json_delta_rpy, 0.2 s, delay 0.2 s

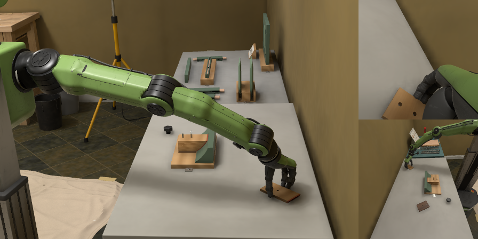R 202 -796 14, 0 0 -100, 84 -54 0, 52, tips 15 11 125, 24 78 125, 6 78 125, -10 41 62. Base. Camera -1128 -934 771, 88 29 -37, 29 -96 -5

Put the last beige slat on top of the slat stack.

{"arm": {"position": {"x": 0.1, "y": 0.1, "z": 6.4}, "grip": 0.39}}
